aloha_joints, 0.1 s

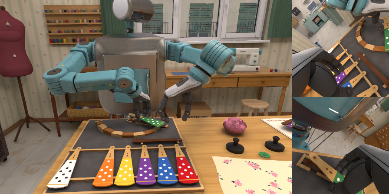R joints 82 13 -83 100 101 -72 -60, 351 57 48, 5 5 -100, -76 65 -1, 28, tips 15 21 125, 21 62 125, 4 65 125. L joints 90 34 -66 71 106 -83 -56, 580 159 144, 0 0 -100, 1 100 0, 41, tips 15 -19 124, 21 -75 125, 4 -75 125. Torso joints 226. Base. Camera 1112 49 385, -95 3 -30, 3 100 -1
[1.568, 0.598, -1.143, 1.240, 1.845, -1.442, -0.974, 0.43, 0.015, -0.019, 0.124, 0.021, -0.075, 0.125, 0.004, -0.075, 0.125, 1.434, 0.234, -1.450, 1.741, 1.756, -1.254, -1.046, 0.29, 0.015, 0.021, 0.125, 0.021, 0.062, 0.125, 0.004, 0.065, 0.125, 0.226, 0.000, 0.000, 0.000]

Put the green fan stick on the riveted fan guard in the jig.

[1.570, 0.599, -1.143, 1.242, 1.846, -1.443, -0.972, 0.43, 0.015, -0.019, 0.124, 0.021, -0.075, 0.125, 0.004, -0.076, 0.125, 1.446, 0.235, -1.465, 1.743, 1.765, -1.240, -1.047, 0.13, 0.016, 0.027, 0.124, 0.021, 0.059, 0.124, 0.004, 0.063, 0.124, 0.225, 0.000, 0.000, 0.000]
